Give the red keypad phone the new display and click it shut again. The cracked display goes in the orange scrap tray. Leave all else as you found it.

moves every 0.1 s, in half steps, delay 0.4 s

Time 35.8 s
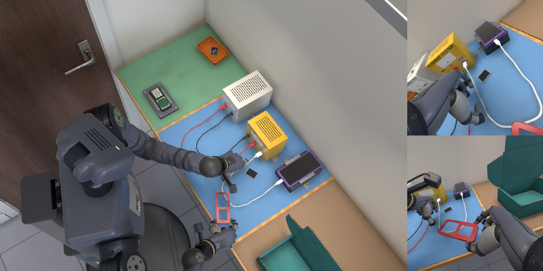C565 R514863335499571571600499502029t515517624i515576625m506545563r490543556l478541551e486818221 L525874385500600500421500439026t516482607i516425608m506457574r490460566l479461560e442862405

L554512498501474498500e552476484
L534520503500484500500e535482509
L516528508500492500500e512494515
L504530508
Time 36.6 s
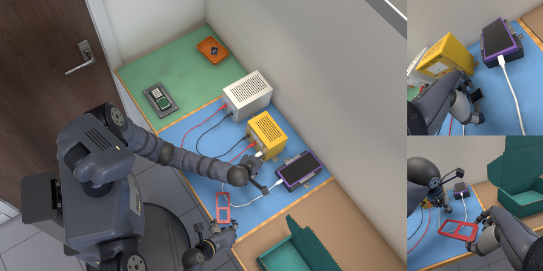C565 R514863335499571571600499502029t515517624i515576625m506545563r490543556l478541551e486818221 L543879385499600500443500418026t516482607i516425608m506457574r490460566l479461560e459856397

Lt501495500i501505500
hold
Li500505500
Lt500498500i500505500
Li501505500
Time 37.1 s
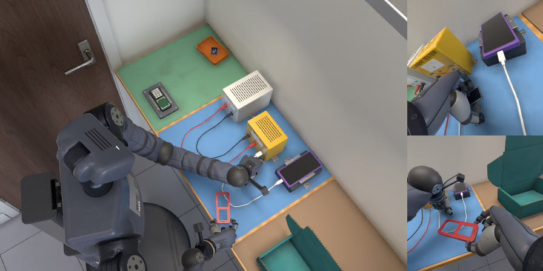C565 R514863335499571571600499502029t515517624i515576625m506545563r490543556l478541551e486818221 L543882386500600500443500418026t516482607i516425608m506457574r490460566l479461560e458856397

Lt500498500i501505500
Lt500497500i500505500
Lt500500499i500501499
Lt500497498i500503498m500500498r500500498l500500498
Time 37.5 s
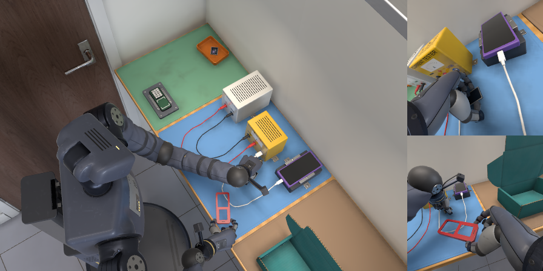C565 R514863335499571571600499502029t515517624i515576625m506545563r490543556l478541551e486818221 L543882386500600500443500418018t517477607i517431608m506457574r490460566l479461560e458856397

Lm500500497r500500497l501500497
Lt500495498i501505498m500500497
Li501506498m500500497r500500497l501499497
Lm500500497r500500497
Lm500500497l500500498
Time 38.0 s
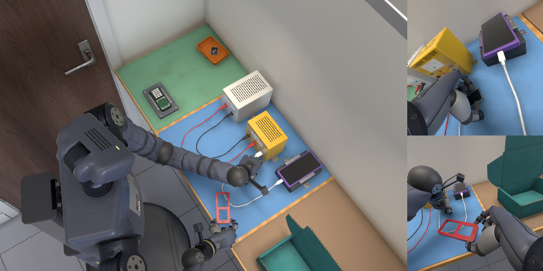C565 R514863335499571571600499502029t515517624i515576625m506545563r490543556l478541551e486818221 L543882386500600500443500418016t517476606i517433608m506457574r490460565l479461559e458856397

Lm500500497r500500497l500500498
hold
Lm500500497r500499497l500499498
L501502503
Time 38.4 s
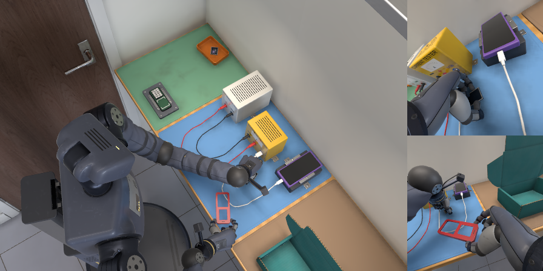C565 R514863335499571571600499502029t515517624i515576625m506545563r490543556l478541551e486818221 L543882385500600500443500418015t517475607i517433608m506457569r490460561l479460556e458856397

hold
Lm500499498r500499499l500499498
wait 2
L498494499m500499499r499499499
L497488498
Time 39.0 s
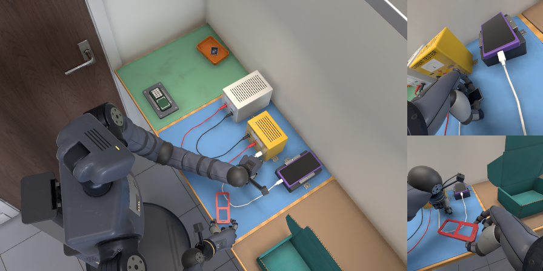C565 R514863334499571571600499502029t515517624i515576625m506545563r490543556l478541551e486818221 L543882386500600500443500418016t517475607i517433608m506456563r490458557l478459551e458856397

L496478492
L491470489
L483464486500504500500
L473462482500510500500
L462468482500518500500
